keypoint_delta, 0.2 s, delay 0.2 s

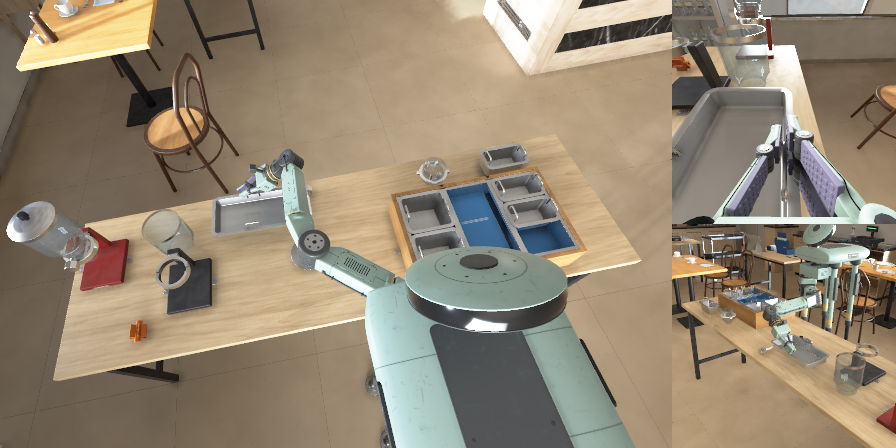R -429 1066 748, -84 53 -13, -14 1 99, 5. Base. Camera 1194, -6 87 49, 100 7 0

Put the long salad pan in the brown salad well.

R501460468494503545503503535 B500500500
